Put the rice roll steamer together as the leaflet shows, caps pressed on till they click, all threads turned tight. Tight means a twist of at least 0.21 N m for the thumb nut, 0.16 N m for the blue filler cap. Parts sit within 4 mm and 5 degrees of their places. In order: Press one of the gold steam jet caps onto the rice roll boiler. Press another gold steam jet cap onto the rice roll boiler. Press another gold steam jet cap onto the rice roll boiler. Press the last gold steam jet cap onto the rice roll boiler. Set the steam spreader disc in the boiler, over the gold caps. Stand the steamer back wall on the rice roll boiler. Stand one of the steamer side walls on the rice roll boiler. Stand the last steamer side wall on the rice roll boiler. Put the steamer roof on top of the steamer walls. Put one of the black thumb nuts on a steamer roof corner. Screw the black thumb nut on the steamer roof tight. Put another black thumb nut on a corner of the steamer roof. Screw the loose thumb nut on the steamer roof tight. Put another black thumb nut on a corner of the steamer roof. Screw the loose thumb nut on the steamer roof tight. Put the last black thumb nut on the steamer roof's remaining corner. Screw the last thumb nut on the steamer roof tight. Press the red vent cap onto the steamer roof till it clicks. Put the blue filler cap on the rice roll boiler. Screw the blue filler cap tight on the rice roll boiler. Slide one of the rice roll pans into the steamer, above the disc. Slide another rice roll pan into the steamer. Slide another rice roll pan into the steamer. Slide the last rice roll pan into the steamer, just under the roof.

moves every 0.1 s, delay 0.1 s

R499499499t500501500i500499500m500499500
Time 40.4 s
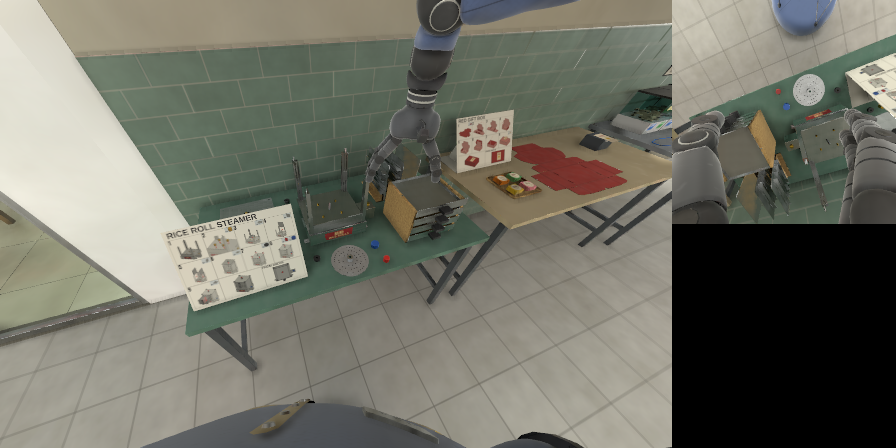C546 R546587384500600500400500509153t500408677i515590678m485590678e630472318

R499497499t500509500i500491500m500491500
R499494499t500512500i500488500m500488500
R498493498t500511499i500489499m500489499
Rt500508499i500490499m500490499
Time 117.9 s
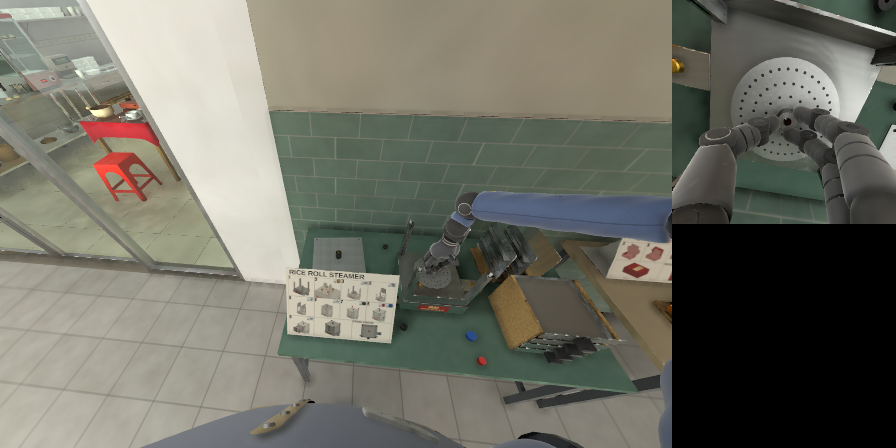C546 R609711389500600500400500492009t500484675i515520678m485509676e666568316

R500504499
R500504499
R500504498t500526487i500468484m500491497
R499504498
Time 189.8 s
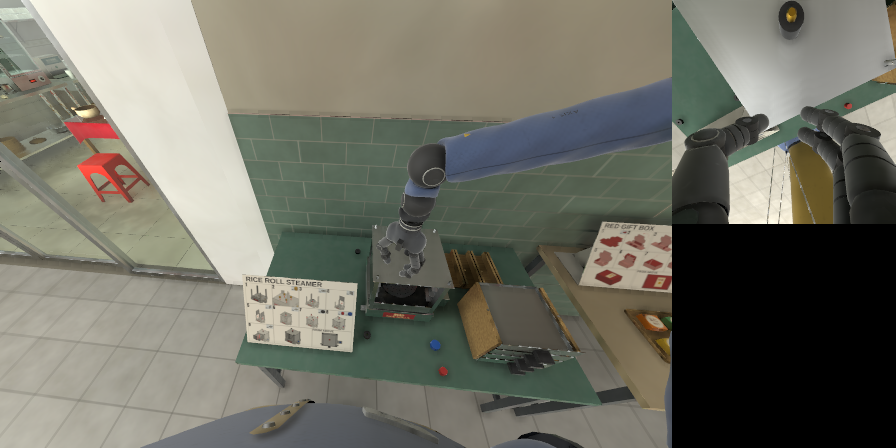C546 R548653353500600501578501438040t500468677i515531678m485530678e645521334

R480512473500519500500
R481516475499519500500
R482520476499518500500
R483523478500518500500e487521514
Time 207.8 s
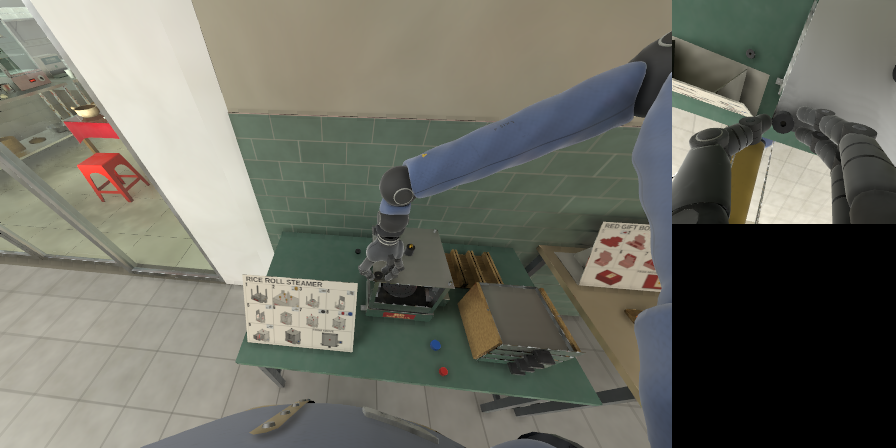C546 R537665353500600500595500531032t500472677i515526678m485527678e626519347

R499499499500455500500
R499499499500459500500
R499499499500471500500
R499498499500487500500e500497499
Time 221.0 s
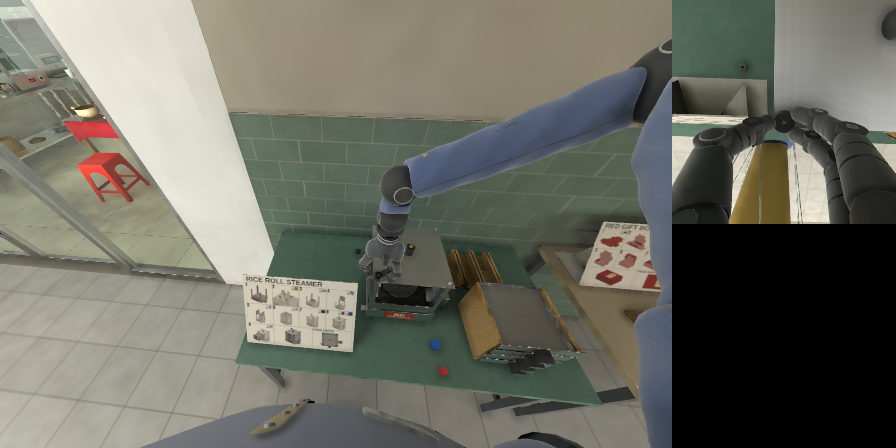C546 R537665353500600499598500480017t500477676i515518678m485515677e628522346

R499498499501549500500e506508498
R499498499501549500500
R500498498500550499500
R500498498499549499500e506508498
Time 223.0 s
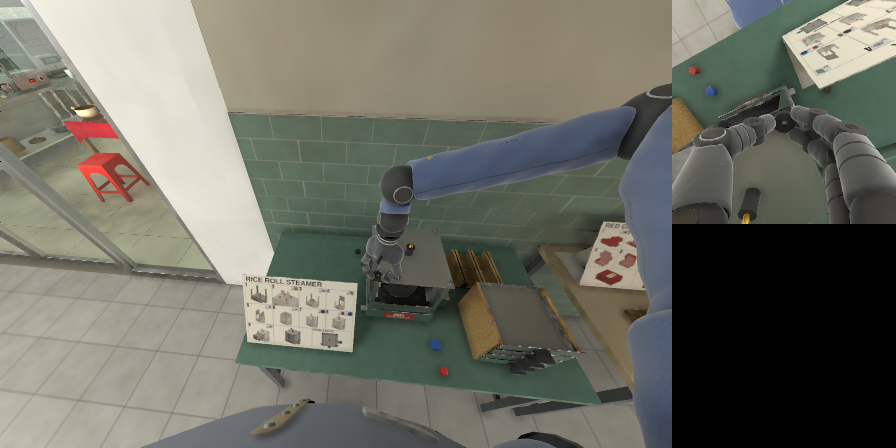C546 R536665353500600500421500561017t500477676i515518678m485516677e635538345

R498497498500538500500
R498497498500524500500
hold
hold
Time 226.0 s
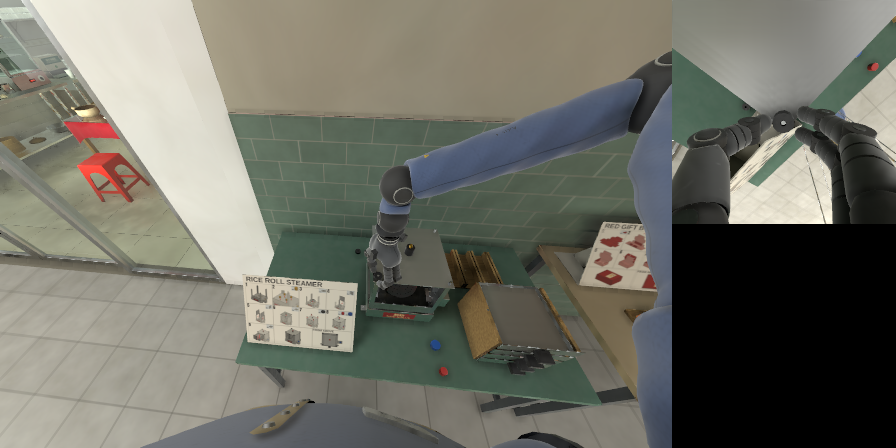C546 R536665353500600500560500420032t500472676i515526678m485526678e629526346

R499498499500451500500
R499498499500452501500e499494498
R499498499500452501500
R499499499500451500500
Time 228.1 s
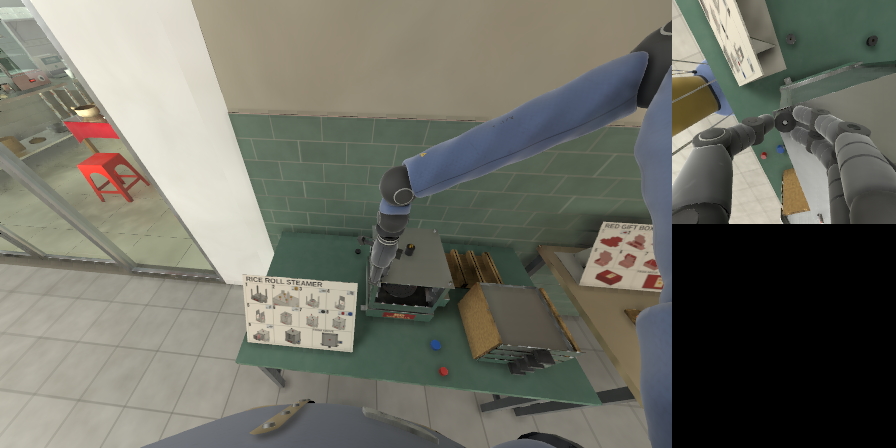C546 R536665353500600500546500589022t500476676i515521679m485520678e624516347

Rt500501500i500498499m500499500
Rt500514496i500489496m500491497
Rt500522492i500482494m500485494
R499499499500512500500t500518493i500485495m500487495e502502499
R499499499500531500500t500520492i500483494m500485494
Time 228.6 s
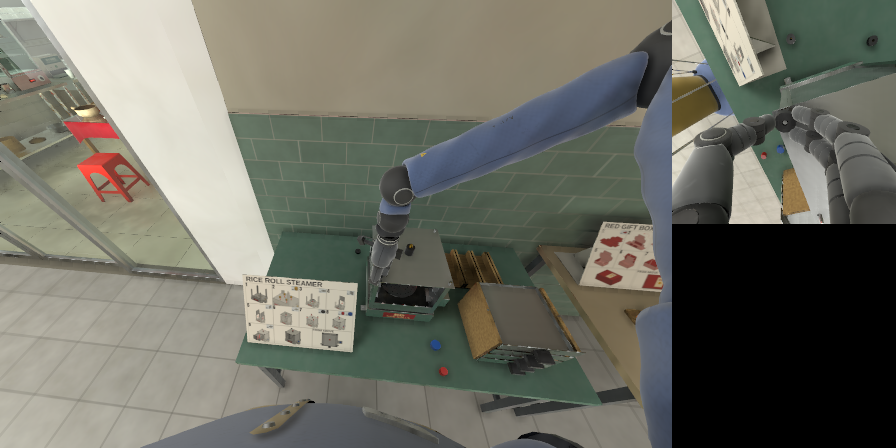C546 R536665353500600500547500588018t500478676i515519678m485518678e624516347

R499499499500544500500
R499499499500548499500t500523490i500481492m500483493e507509499
R499499499500549499500t500527487i500478490m500480491
R499498499501549499500t500528486i500477490m500480491e506508499
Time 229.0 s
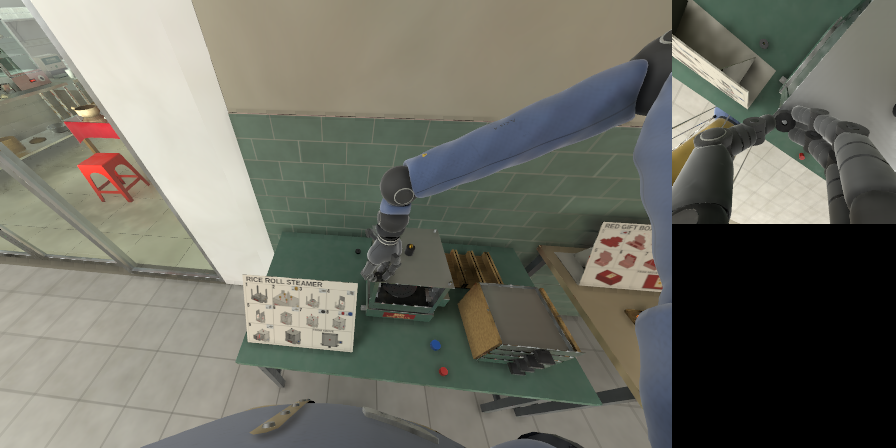C546 R536665353500600500590500544018t500478676i515519678m485517677e626519347

R499498499501549499500
R500498499500549500500e508508497
R500498499500549500500
R500498499500550499500
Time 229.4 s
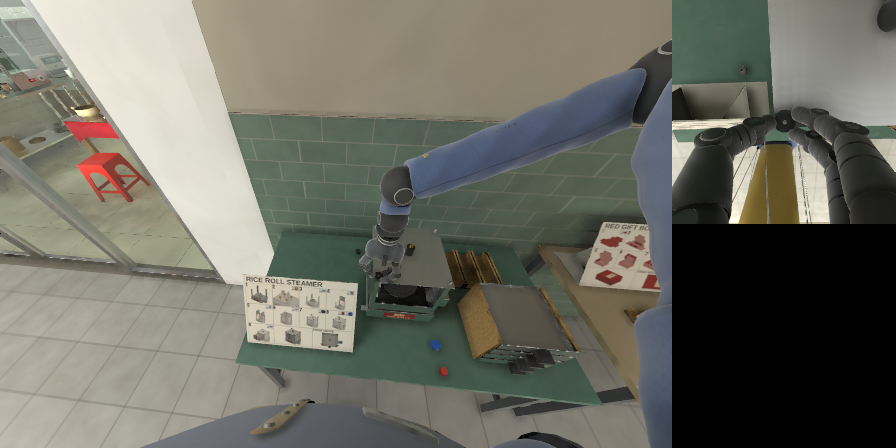C546 R536665353499600500596501473017t500478676i515519677m485516677e628522346

R500498499500549499500e505508499
R500498498500549499500
R500498498500549499500e505507499
R500498498500549500500
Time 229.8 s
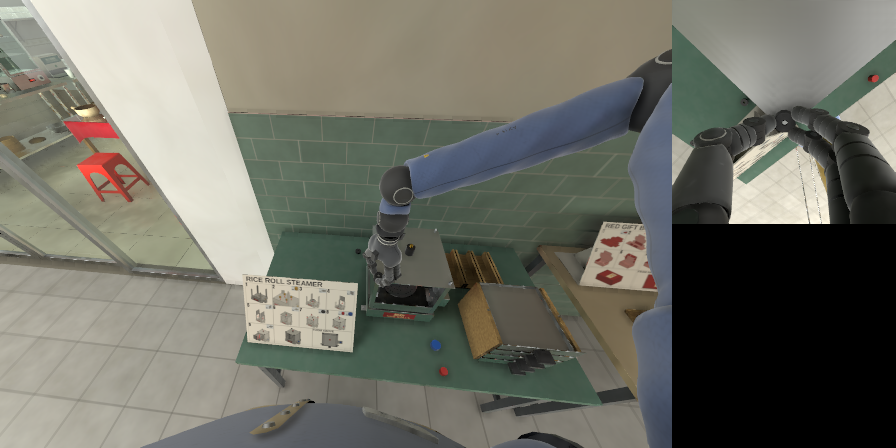C546 R536665353500600500555500417017t500478676i515519677m485516677e629526346

R500498498500549500500e506508498
R500498497499549499500
R500498497499549499500e504507499
R500498497500549500500
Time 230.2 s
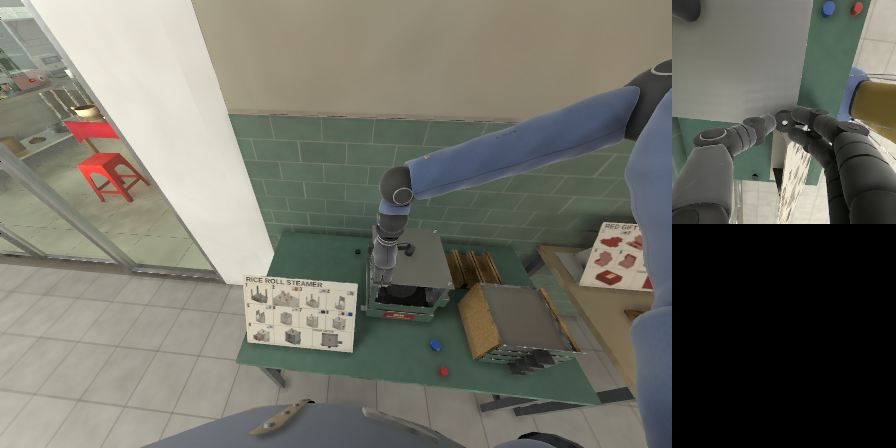C546 R536666353500600500486500401017t500478676i515518677m485516677e631529346

R500498497500547500500
R500498497500542500500e504506498
R499498497499536499500
R499498497499529499500
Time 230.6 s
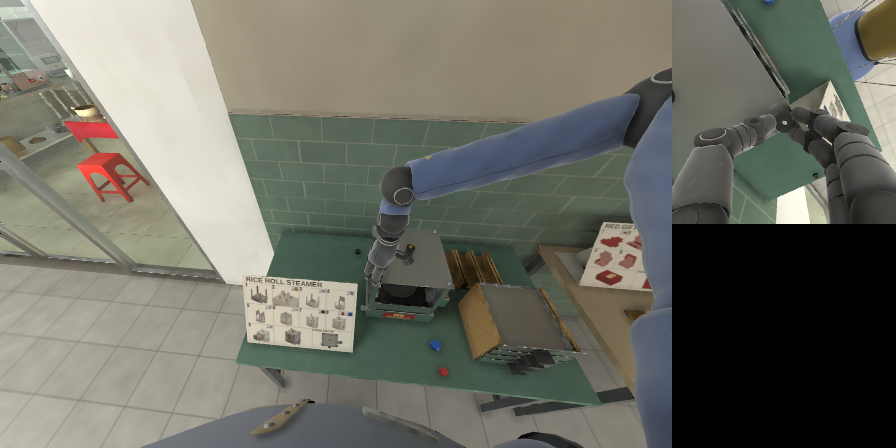C546 R536666353500600501429500429017t500478676i515519677m485517677e632532345

R499498497500525500500
R499498497500524500500
R499498497500524500500e503503498
R498498497499524500500
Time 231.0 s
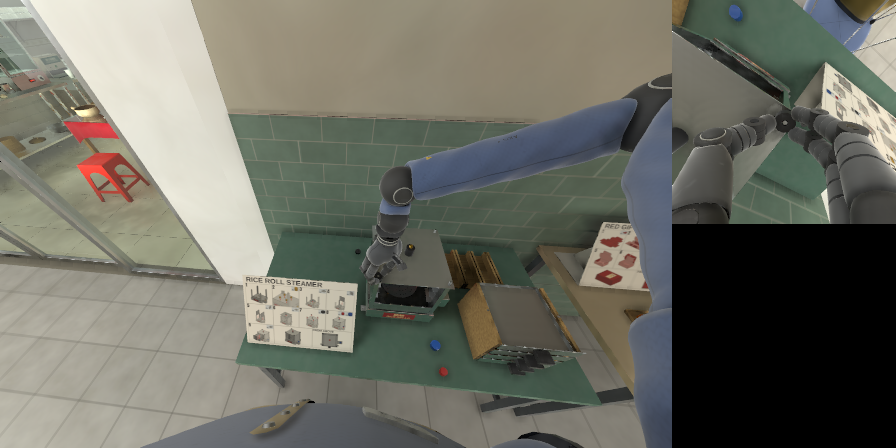C546 R537666353500600500408500461017t500478676i515519677m485517677e633534345

R498498497499520500500
R498498497500514500500
R498498497500510500500
R498498497500508500500
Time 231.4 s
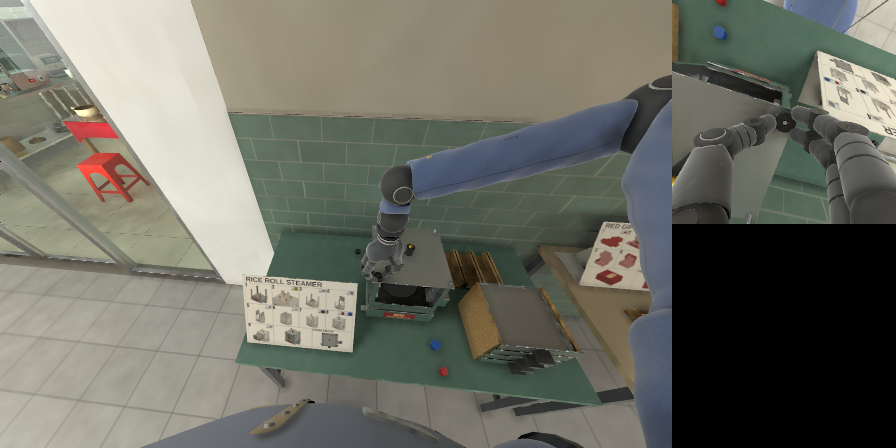C546 R537665353500600500401500485017t500478676i515518677m485517677e633535345

R498498497500508500500
R497498497500508500500
R497498497499508500500
R499499499500499500500
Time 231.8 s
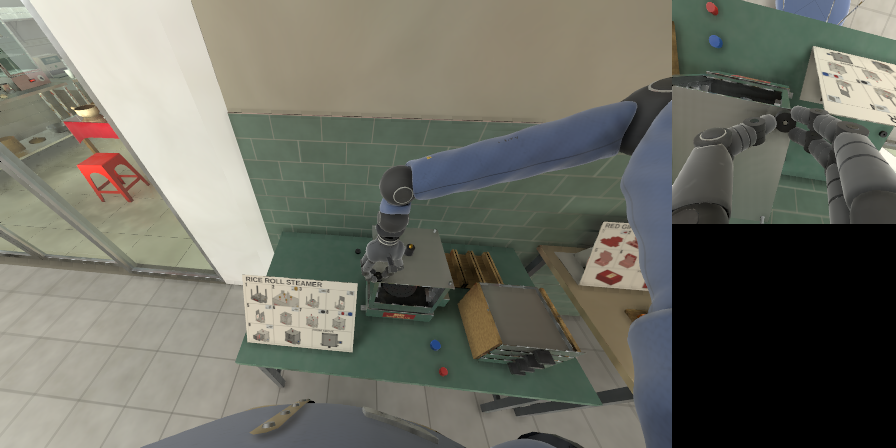C546 R537665353500600500400500496017t500478675i515518677m485517677e633535345

hold
hold
hold
hold
Rt500521491i500483494m500484494
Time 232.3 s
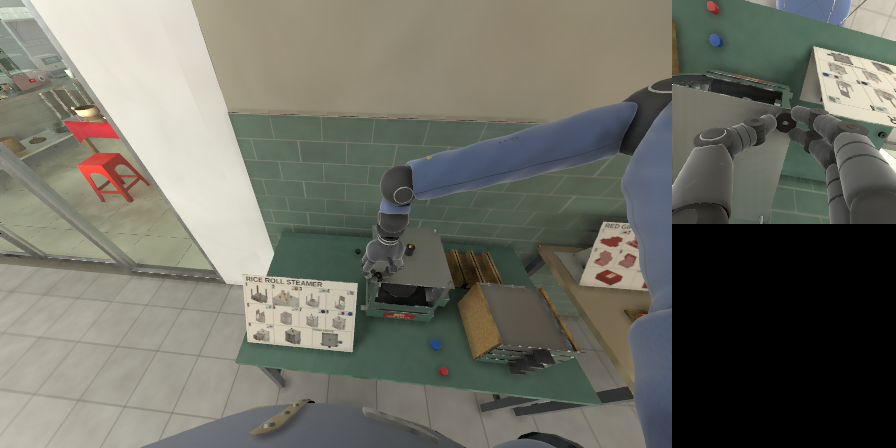C546 R537666354500600501400500494017t500479675i515519678m485517677e634536345

Rt500507497i500494498m500495498
Rt500499500i500501500m500501500
Rt500498500i500502500m500502500
Rt500497500i500503500m500503500
Ri500503500
R499498499500499500500t500498500m500502500
Rt500498500i500504500m500504500
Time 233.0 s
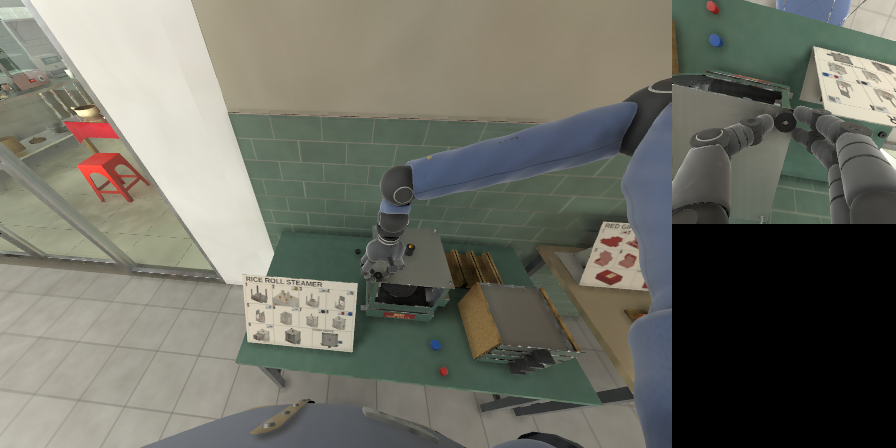C546 R537666354500600500400500494025t500475676i515522678m485521678e634536345

R498490499500499500500t500495500i500507500m500508500
R496483500500497500500t500495501i500507500m500508500
R490482504500486500500
R483488507500472499500t500498501e487487507
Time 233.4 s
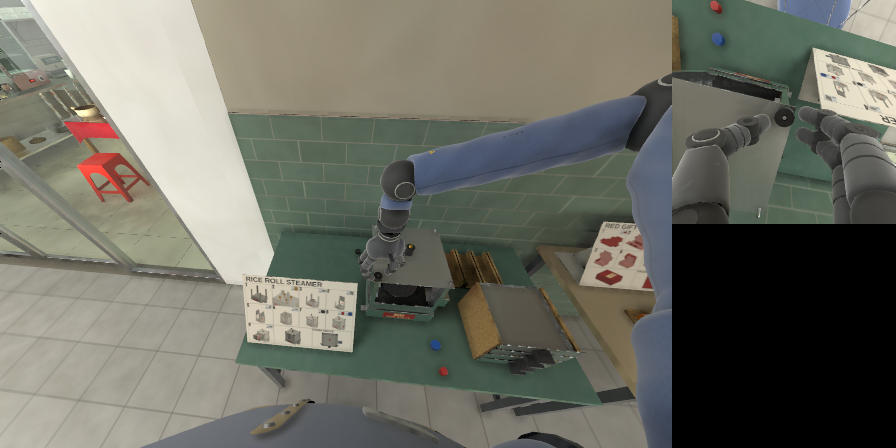C546 R536661354500600501401500489037t500470676i515529678m485529678e634533345

R477495511500462499500e479490512
R474499514500456500500t500499500e475494513
R473502514499453500500e474497514
R474503514500453500500e474498513
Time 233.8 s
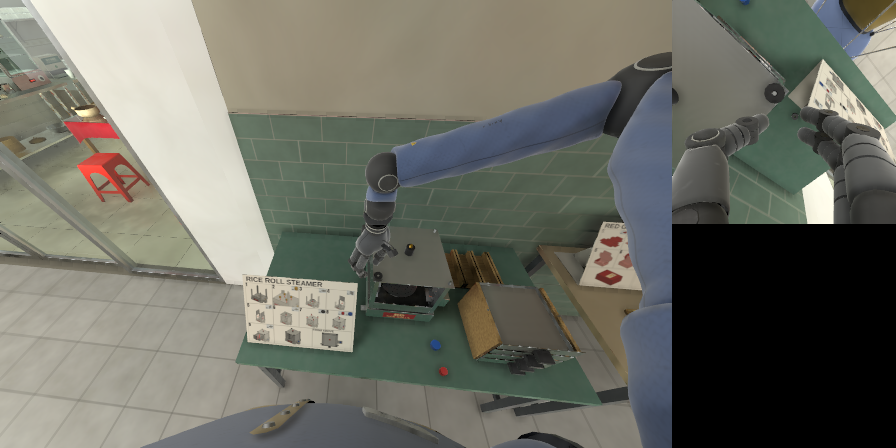C546 R527660359500600500422500437040t500468677i515530678m485530678e625529349

R475504513500452500500e475497512
R476505512500453501500e475497510
R476507512501453501500e475499510
R477510511501453501500e475501510
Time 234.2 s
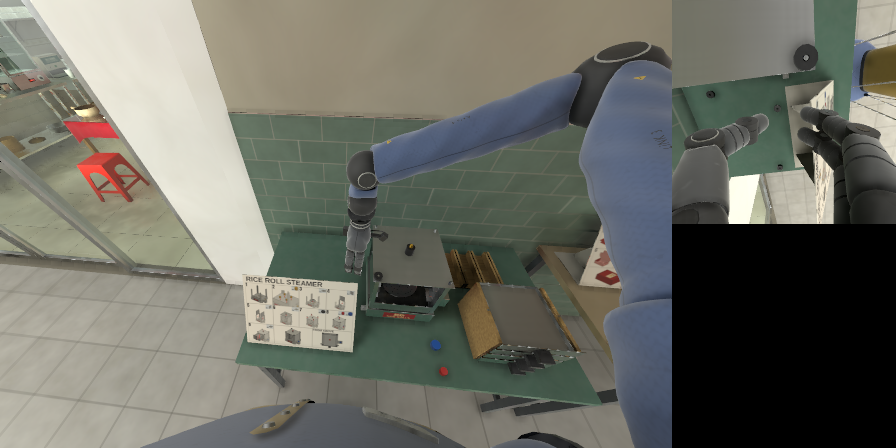C546 R517662365500600499481499402040t500468677i515530678m485530678e613527355

R479514510500453501500e477501509
R481516510500452500500
R483518509501452501500
R485521507501453501500e478506508
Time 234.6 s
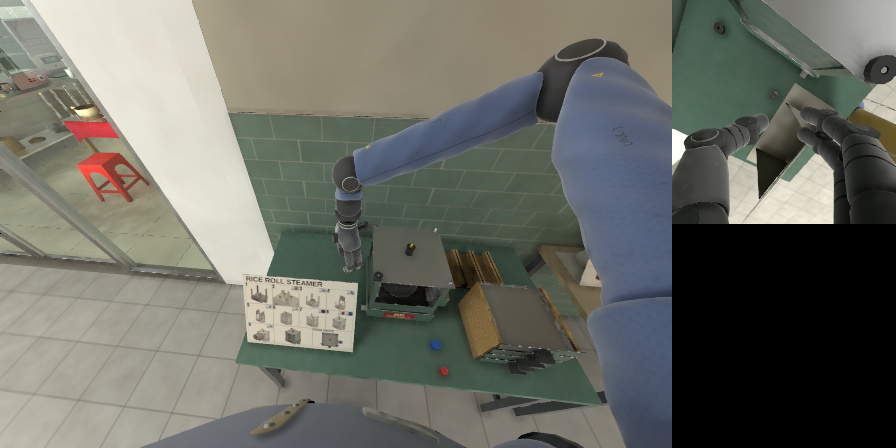C546 R509668370501600499548499413040t500468677i515530678m485530678e601526359

R486524506500452501500e477506508
R487525505500452501500e477505507
R489528505501454501500
R490532505501457501500
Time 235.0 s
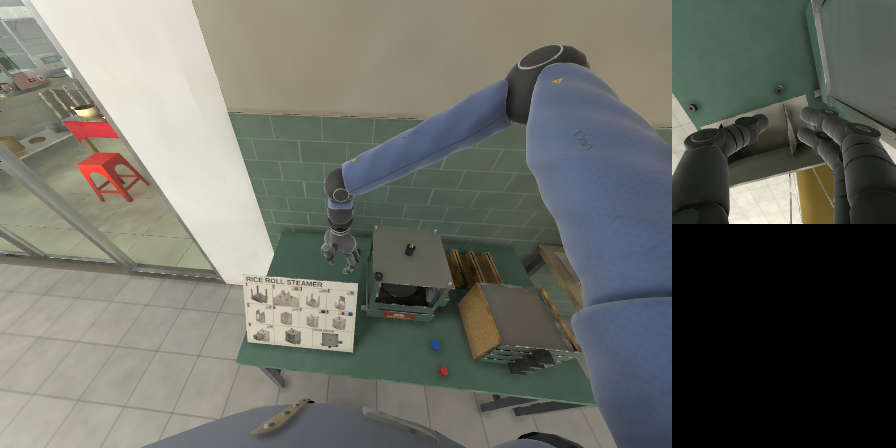C546 R504679373500600499593499464040t500468677i515530678m485530678e591528362

R491541503501471500500
R493550503501486500500
R496555500e487541507
R498555499
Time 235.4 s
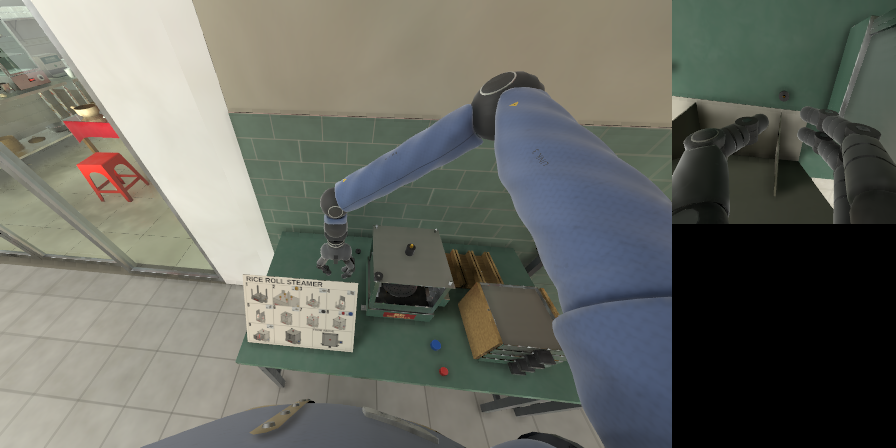C546 R501698375501600499600499499040t500468677i515530678m485530678e582538366

R499553499
R499551498e508560498
R499543499e519565494
R500537498e521562491
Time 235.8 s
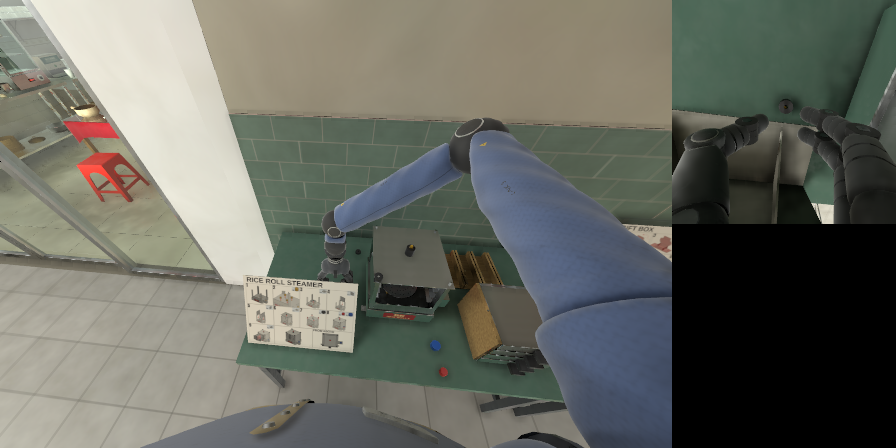C546 R501722374501600499600499499040t500468677i515530678m485530678e579559367

R500526499e514544492
R499517499e510531493
R499508499
hold
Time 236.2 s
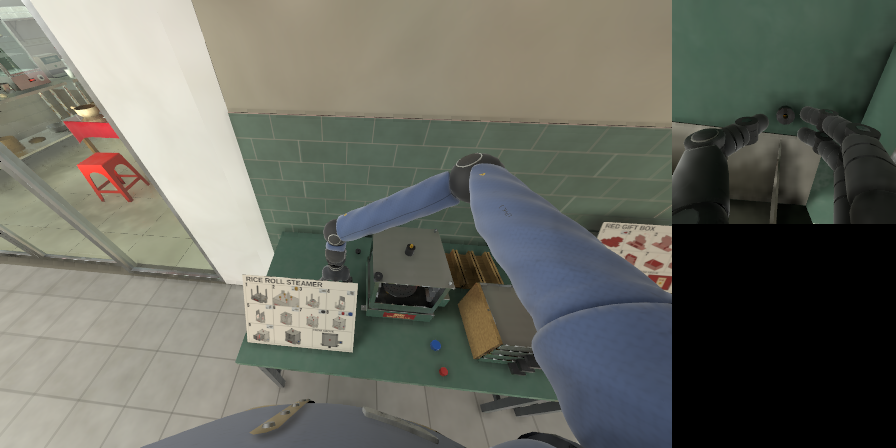C546 R500732374500600500600500499040t500468677i515530678m485530678e585578364

hold
R499499499
R499500499
R499506499
R499513498
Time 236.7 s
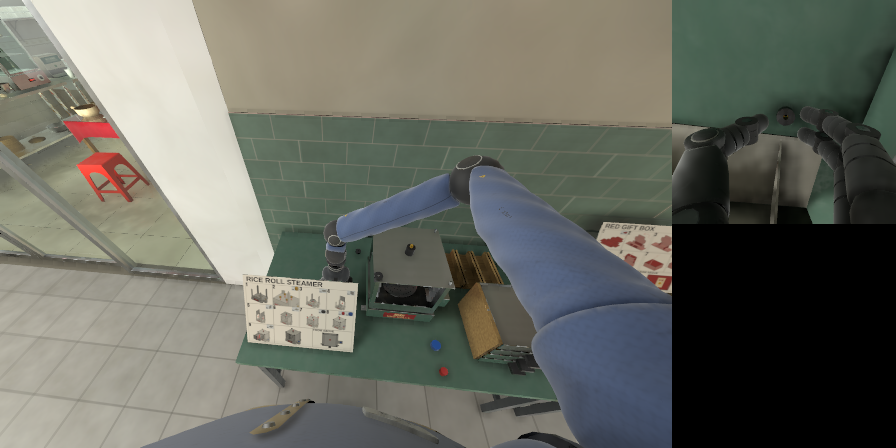C546 R501732374501600500600500499040t500468677i515530678m485530678e585579363

R499515498
R499513499500500501500
R499507500
hold
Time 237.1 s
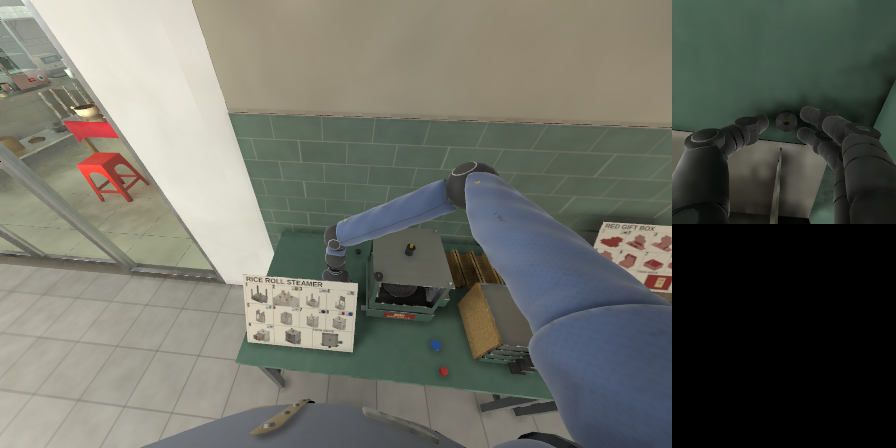C546 R501738374500600500600500499040t500468677i515530678m485530678e584583363

hold
Rt500503500i500497500m500498500
Rt500512500i500488500m500489500
Rt500512500
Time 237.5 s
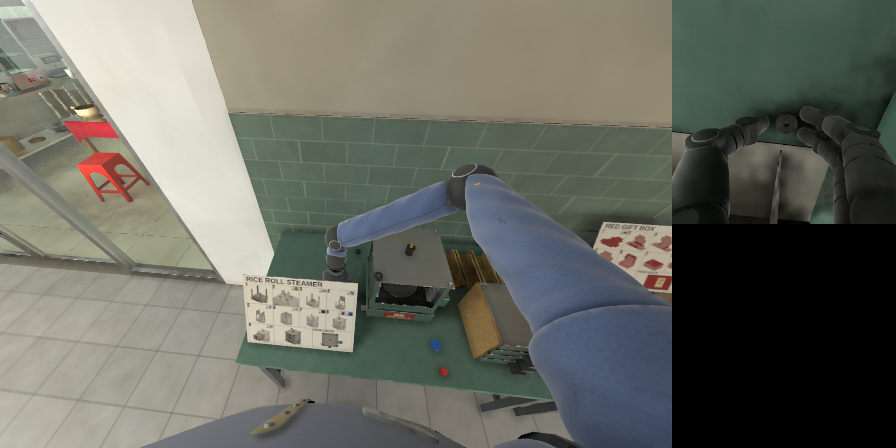C546 R501739374500600500600500499037t500470677i515529678m485529678e584584363

Rt500512500i500488500m500489500
Rt500504499i500497499m500498500
Rt500515493i500489495m500490496
Rt500525487i500481491m500482492
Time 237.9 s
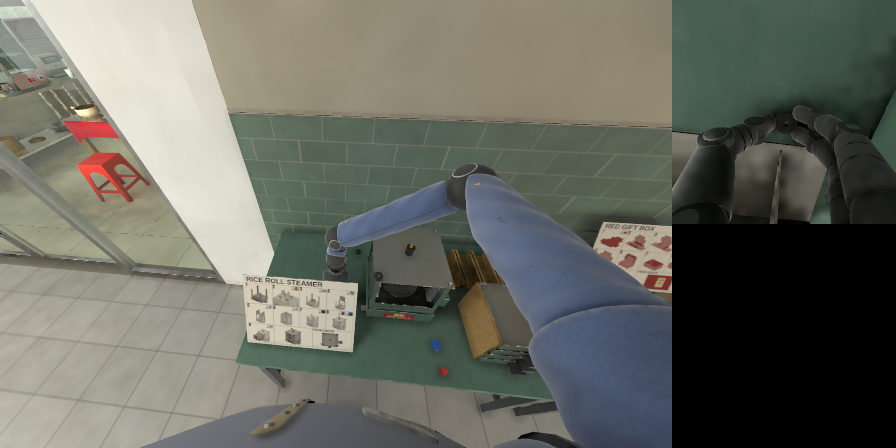C546 R501738374500600500600500499021t500478677i515521679m485522678e585584363

Rt500528485i500478490m500478490
Rt500527487i500479492m500476490
Rm500475490
Ri500483494
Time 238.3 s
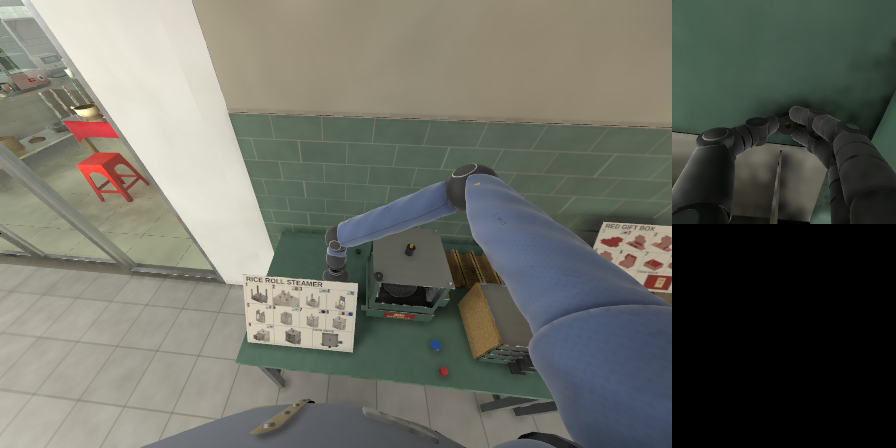C546 R501739374500600500600500499014t500482675i515515676m485522678e585584362

Rm500474489
hold
R499498499
R499490499
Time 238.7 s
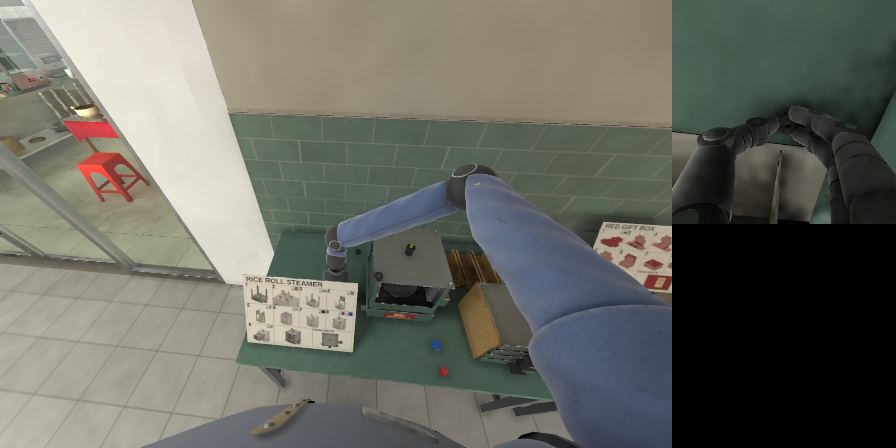C546 R501739374500600500600500499014t500482675i515515676m485522678e584584362

R500480499
R500469499500499499500
R499461499500497499500
R498453499500495500500
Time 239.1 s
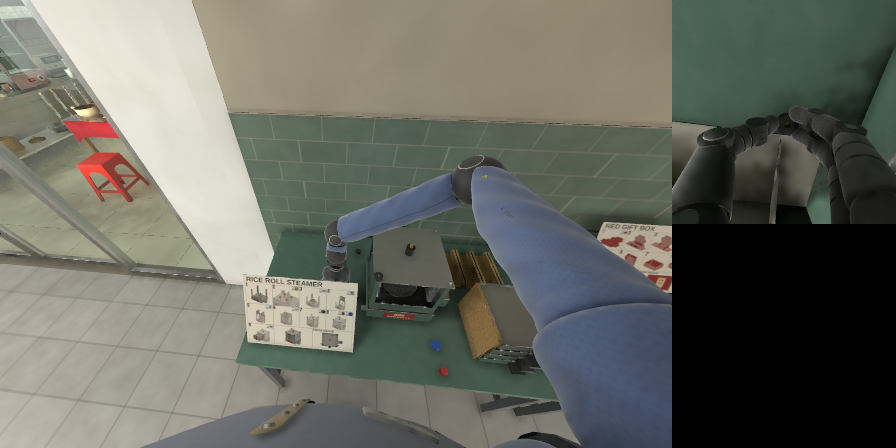C546 R501729374500600500600500500014t500482675i515516677m485522678e586579363

R499446500500492500500
R501443501499491499500e506456503
R503443502499490499500e508455501
R506445505499490500500
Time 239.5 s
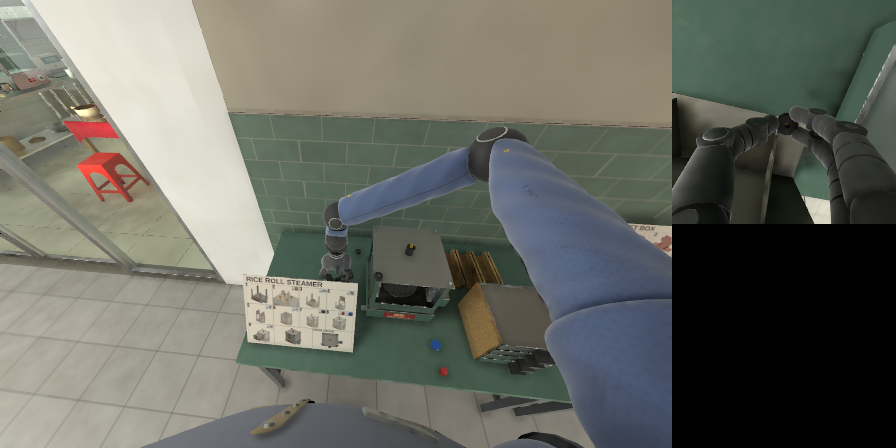C546 R501707374500600501599500511015t500482675i515516677m485522678e590563364

R511446509499490500500
R518449514500490499500e517456494
R522451517500490499500
R525453520499490499500
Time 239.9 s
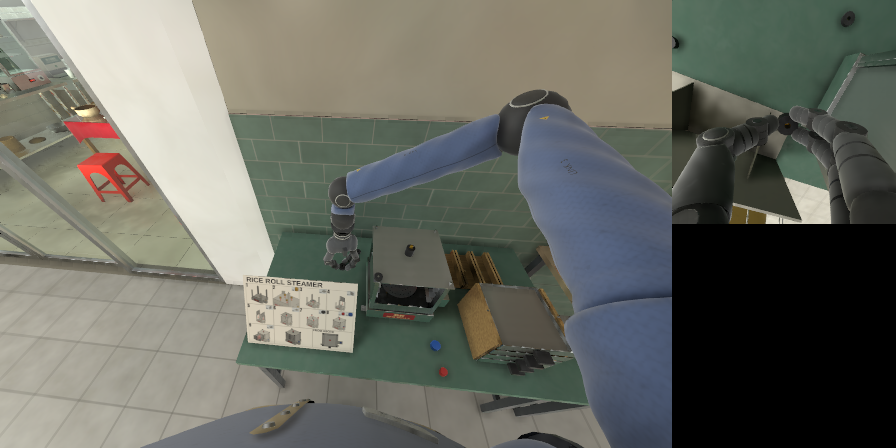C546 R507686379500600501597500526015t500482675i515516677m485522678e596545363

R527454522499490500500
R529457524499490500500
R530461524499491500500
R533466527500490499500
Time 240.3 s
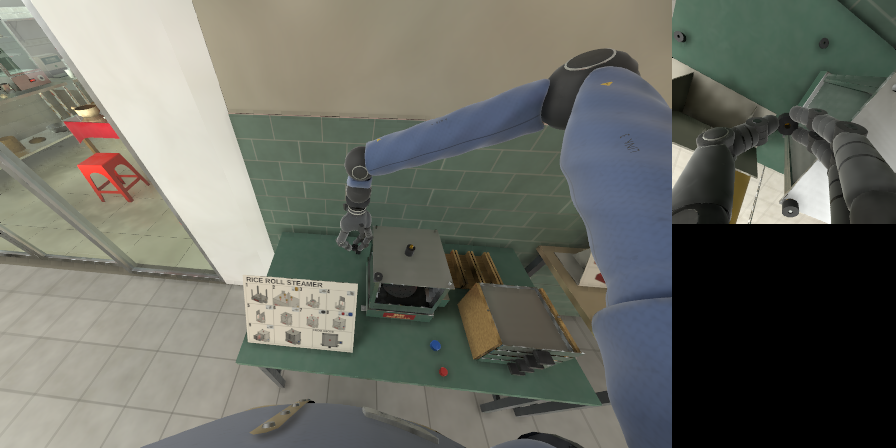C546 R519668389500600500592500540015t500482675i515516677m485522678e607529358

R536473529500490499500
R538481530500491500500e517485488
R538486530500491500500
R533490527500492499500
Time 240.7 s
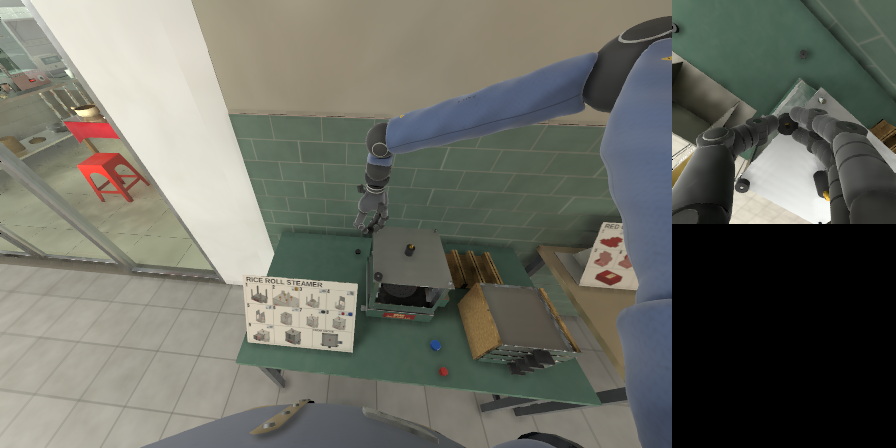C546 R535657401500600500585500552015t500482675i515516677m485522678e615519352

R527493522500494499500
R518499514501496499500
R510505508501498500500
R504505503
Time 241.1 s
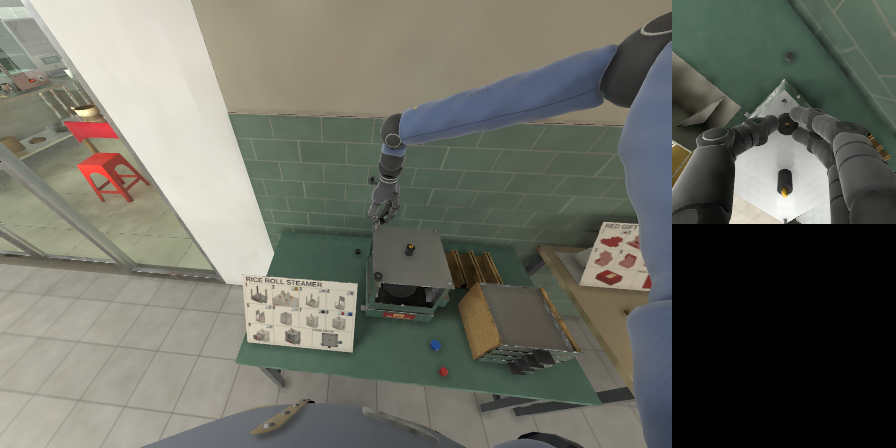C546 R545656410500600500581500559015t500482675i515517677m485522678e619517349

Rt500525488m500473488
hold
hold
R493502502
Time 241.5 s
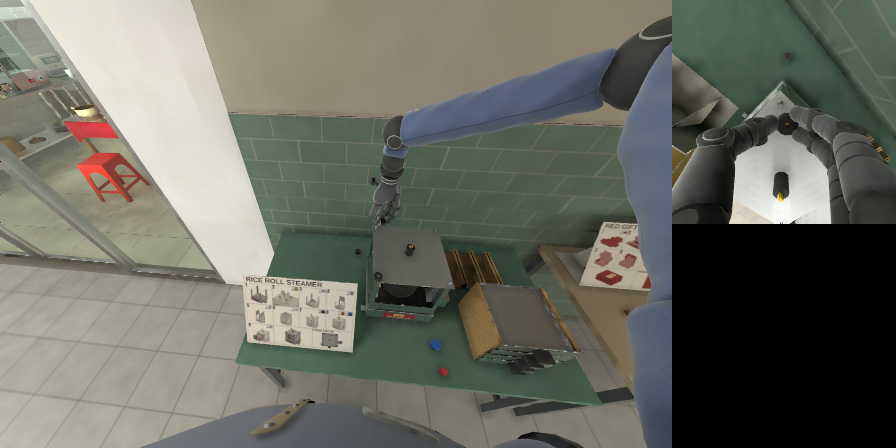C546 R546657410500600500581500559015t500482675i515516677m485521678e620518349

R488506505
R487509505
R490509503
R495508501
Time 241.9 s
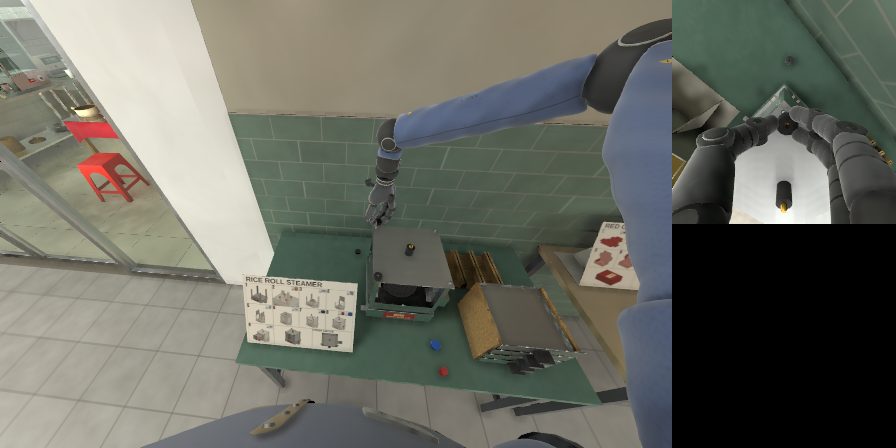C546 R542660413500600500581500559015t500482675i515516677m485521678e616520351

R499506499
R500505498
R499506498
R499508498
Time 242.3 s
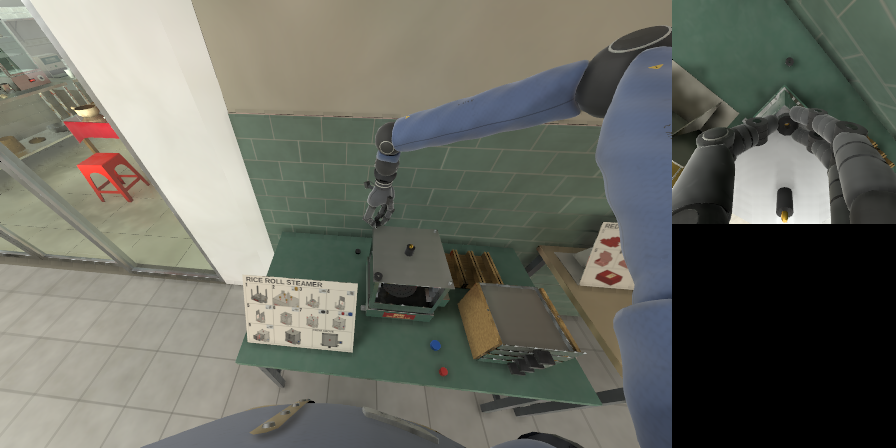C546 R542663413500600500581500559015t500482675i515517677m485521677e615522353

R499510498
R499510498t500526487i500480491m500477491
hold
hold
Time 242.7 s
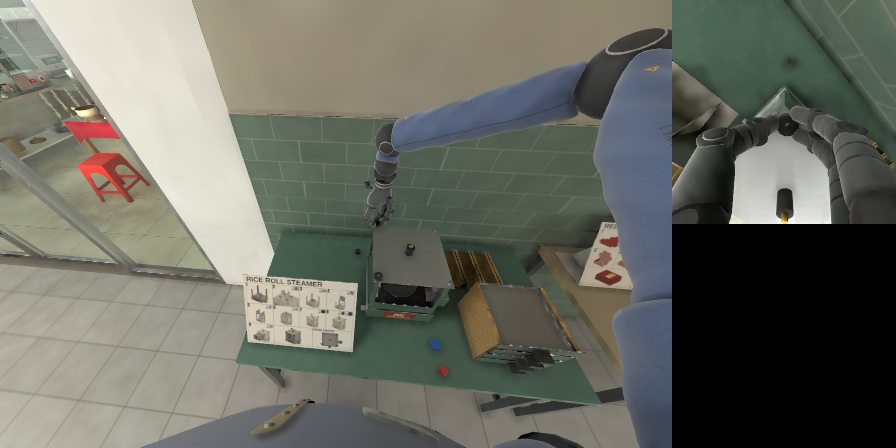C545 R542663414500600501581500559014t500483674i515517677m485522677e615523353

R500504498
R500499498
R499499498
R498499497
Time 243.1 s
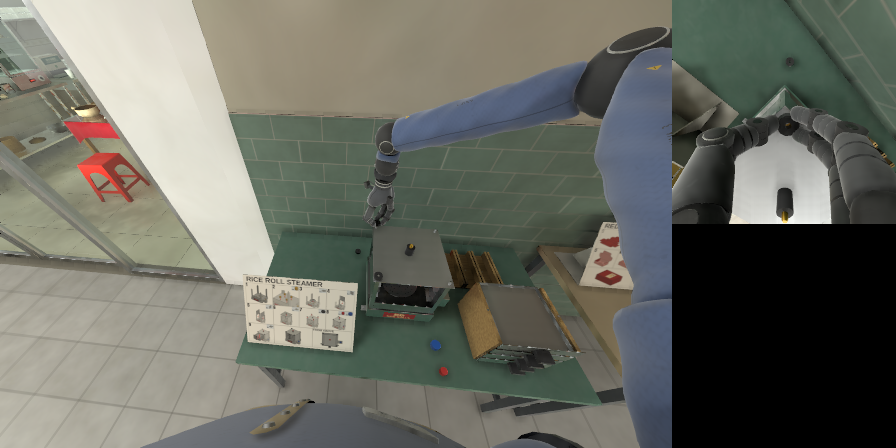C546 R542662413500600500581500559015t500483674i515517677m485522677e615522353

hold
R498500496
hold
R498501497
